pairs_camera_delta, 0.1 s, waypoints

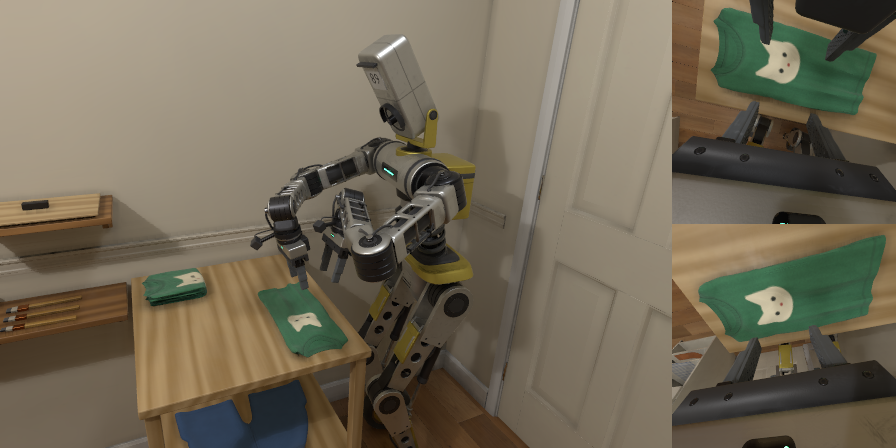R -100 145 1202, 16 88 44, -43 -34 84, 66. L -17 133 1240, -27 93 23, -43 -34 84, 66. Base. Camera 1488, 2 -93 -36

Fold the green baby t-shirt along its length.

R: position x=-1 y=+32 z=+12 rotation rx=+0.0 ry=+0.4 rz=+0.1 | L: position x=-1 y=+32 z=+13 rotation rx=-0.1 ry=+0.3 rz=-0.2 | base forward=+0 left=+0 turn_left=+0.0
